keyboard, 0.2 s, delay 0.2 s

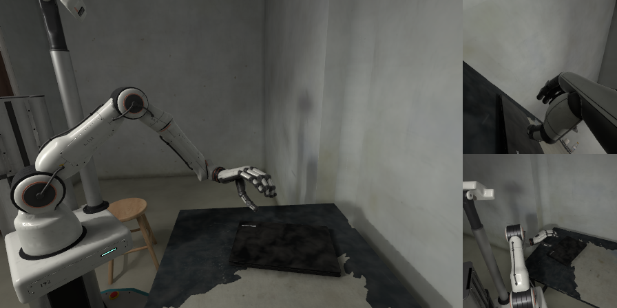R 99 441 816, 52 62 -59, 63 -74 -22, 73, tips 21 19 176, 30 113 178, 6 113 178, -18 114 173, -39 117 155. Camera 562, -1 30 95, 100 4 0

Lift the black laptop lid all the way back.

> d27 f19 w9 k1 e1
